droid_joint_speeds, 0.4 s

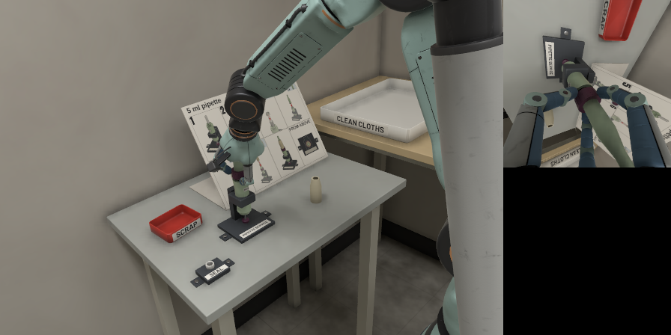R joints -4 2 116 -37 30 62, 488 -34 919, 43 -25 -87, 76 -42 50, 34, tips 0 -25 146, 21 13 146, -23 13 147. Torso joints 132. Base. Camera -106 541 1351, 62 -64 -46, -75 -65 -10

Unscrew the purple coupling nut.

[0.36, -0.08, 0.11, 1.66, -0.38, -2.69, 0.86, 0.000, -0.003, 0.002, 0.001, 0.000, 0.001, 0.003, 0.002, 0.000, 0.000, 0.000, 0.000, 0.000]
